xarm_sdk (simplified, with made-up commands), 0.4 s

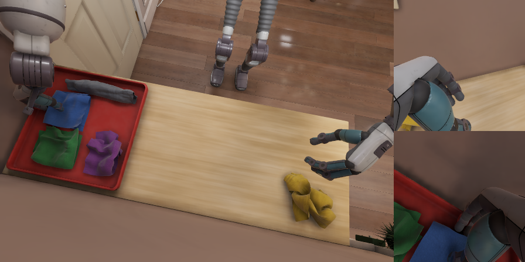R 744 -712 35, 0 10 -99, -8 -99 -10, 41, tips 21 27 153, 30 88 154, 6 88 155. L 810 149 181, -11 -56 -82, -98 19 1, 38, tips 22 -29 154, 30 -87 155, 5 -88 155. Base. Camera 980 -177 765, -29 -1 -96, -14 99 3
right.set_servo_cartesian([744.1, -711.8, 35.3, -174.2, 0.3, -4.4])
right.set_gripper_position(291)
right.move_thumb(21.3, 27.1, 153.1)
right.move_index(30.1, 88.1, 154.3)
right.move_middle(5.8, 88.4, 154.5)
left.set_servo_cartesian([810.0, 149.4, 181.4, 179.6, -35.1, -100.5])
left.set_gripper_position(270)
left.move_thumb(21.6, -29.3, 153.6)
left.move_index(29.8, -87.3, 154.8)
left.move_middle(5.5, -87.7, 154.8)
base.move(0.0, 0.0, 0.0)

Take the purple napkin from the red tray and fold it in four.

right.set_servo_cartesian([744.9, -714.5, 58.0, -175.7, 0.4, -4.4])
right.set_gripper_position(292)
right.move_thumb(21.3, 27.3, 153.1)
right.move_index(30.1, 88.2, 154.3)
right.move_middle(5.7, 88.9, 154.5)
left.set_servo_cartesian([809.9, 149.5, 181.4, 179.6, -35.1, -100.5])
left.set_gripper_position(271)
left.move_thumb(21.8, -29.2, 153.6)
left.move_index(29.8, -87.4, 154.8)
left.move_middle(5.5, -87.8, 154.7)
